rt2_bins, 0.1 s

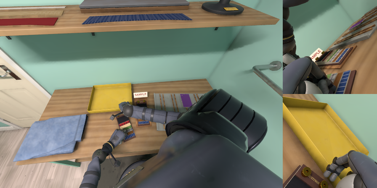R 494 -219 58, 5 -2 -100, 97 -24 5, 23, tips 15 28 124, 24 65 125, 6 66 125, -10 40 66, -21 39 60. L 355 -131 19, 12 -50 -86, -19 84 -51, 0, tips 21 -44 80, 17 -50 125, 6 -44 75, -10 -40 66, -22 -38 60. Base. Head -42 52. Camera 104 -49 796, 46 -41 -79, -67 -74 0

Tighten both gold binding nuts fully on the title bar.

0 128 128 125 128 128 128 196 128 128 128 128 128 128 128 128 128 128 128 128 128 128 128 128 128 128 128 128 128 255 128 128 128 128 128 128 128 128 128 128 128 128 128 128 128 128 128 128 128 128
